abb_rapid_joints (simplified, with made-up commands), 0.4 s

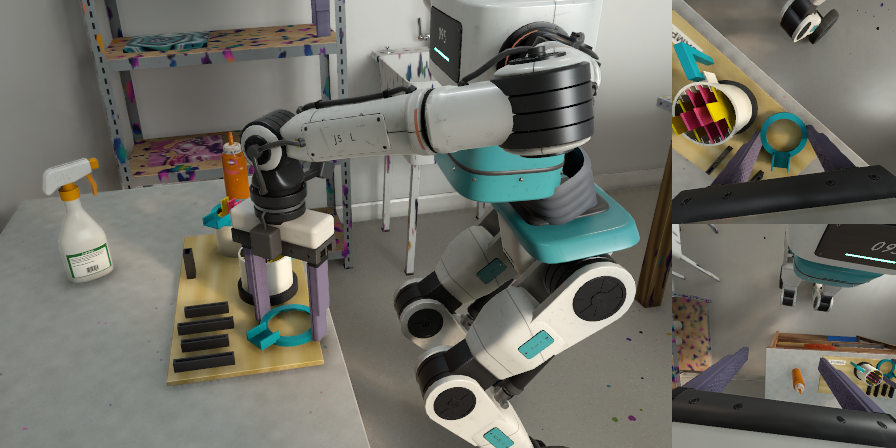R joints 148 32 -108 99 -41 98 -117, 348 -131 1048, 0 0 -100, 0 100 0, 128. L joints 113 65 -123 103 97 -76 89, 441 370 743, 0 0 -100, -82 58 0, 82. Torso joints 199. Base. Camera 420 1037 1239, -6 -88 -47, -99 9 -4
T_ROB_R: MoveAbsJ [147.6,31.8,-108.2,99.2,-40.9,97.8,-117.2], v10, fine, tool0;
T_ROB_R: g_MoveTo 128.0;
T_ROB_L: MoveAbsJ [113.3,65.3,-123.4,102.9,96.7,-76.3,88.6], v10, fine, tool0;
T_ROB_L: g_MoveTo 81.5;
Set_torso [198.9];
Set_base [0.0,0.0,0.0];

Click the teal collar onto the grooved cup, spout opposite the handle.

T_ROB_L: MoveAbsJ [114.9,65.7,-122.3,103.0,97.7,-78.8,88.4], v20, fine, tool0;
T_ROB_L: g_MoveTo 71.5;
Set_base [-0.2,0.0,0.0];
